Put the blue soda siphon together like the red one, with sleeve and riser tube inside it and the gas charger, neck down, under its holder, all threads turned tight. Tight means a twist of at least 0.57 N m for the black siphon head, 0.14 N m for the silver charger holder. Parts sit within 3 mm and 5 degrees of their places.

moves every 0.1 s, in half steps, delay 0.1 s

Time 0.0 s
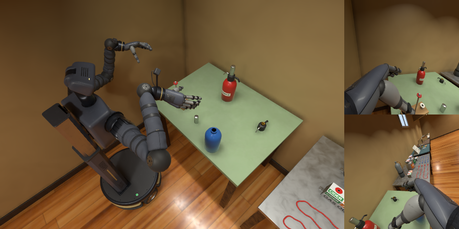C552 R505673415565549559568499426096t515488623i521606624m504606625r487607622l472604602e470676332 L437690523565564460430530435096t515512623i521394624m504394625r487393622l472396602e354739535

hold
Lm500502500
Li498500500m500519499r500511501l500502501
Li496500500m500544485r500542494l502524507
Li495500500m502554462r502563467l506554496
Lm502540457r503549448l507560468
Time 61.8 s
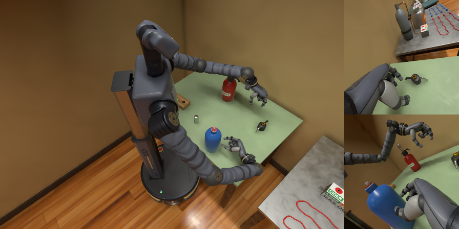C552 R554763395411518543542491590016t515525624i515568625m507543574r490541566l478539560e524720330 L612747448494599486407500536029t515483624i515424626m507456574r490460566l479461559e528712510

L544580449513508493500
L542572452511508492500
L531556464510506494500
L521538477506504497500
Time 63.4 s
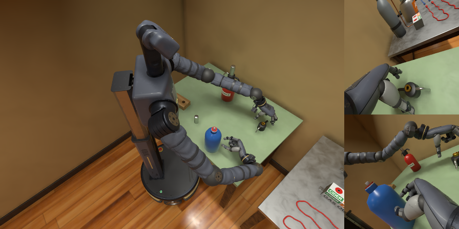C552 R554763395411518543542491590016t515525624i515568625m507543574r490541566l478539560e524720330 L625769434500600500410500544094t515510624i523398625m506405626r490460566l479461559e536712487

hold
Ri500501500
Rt500493502i499510501m499501505r500500501
Rt498474501i500527498m498512524r499501515l501500505
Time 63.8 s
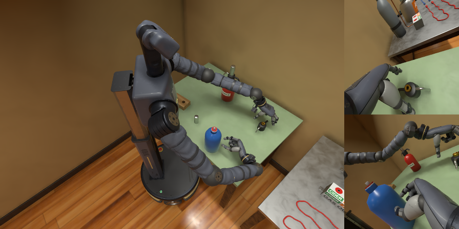C552 R554763395411518543542491590016t515525624i515569625m507544574r490541566l478539560e524720330 L625769434500600500410500544096t515512623i524396625m506394625r490460566l479461559e536712487

Rt499458495i502545491m496546540r497523541l499507529
Rt500451483i502545485m497577528r496564544l494541544
Rt501466483i505532484m500573506r497587519l489578523
Rt500481487i505516490r500565496l492576493
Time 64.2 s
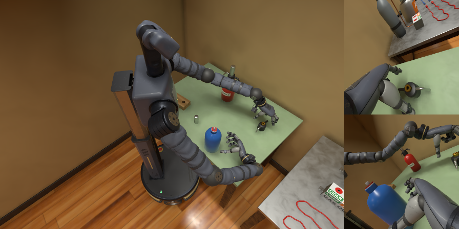C552 R554763395411518543542491590096t514476616i517619615m503604617r486582615l474562602e524720330 L625769434500600500410500544096t515512623i524396625m506394625r490460566l479461559e536712487

Rt501494494i504507495l496540482
Rt501497497m500503498r501508495l501511490
R497500501t501503503i500496504m500496504r501497504l503496504 Lt500497501i500504501m500504500
R493500505t500511509i500488510m500488510r500489509l503492508 L500504500t500489502i500512501m500512500
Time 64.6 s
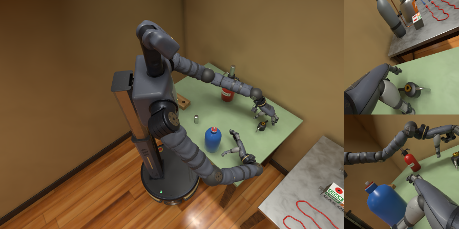C552 R554763395411518543542491590096t515464607i521629607m504630608r487630605l469621588e524720330 L625769434500600500410500544096t515512623i524396625m506394625r490460566l479461559e536712487

R486502508t500511509i500487510m500488510r500488510l502491508 L500508500501500498500t500489501
R475504512t500510507i500490507m500488509r500491506 L501512498t499488500i500507499m500512500
R467506514t500506503i500493504m500495503r500494504 L501516498t499491499i500506499m500505500
R464508517t500504502m500496502 L499520497t500497500i500502500m500505500
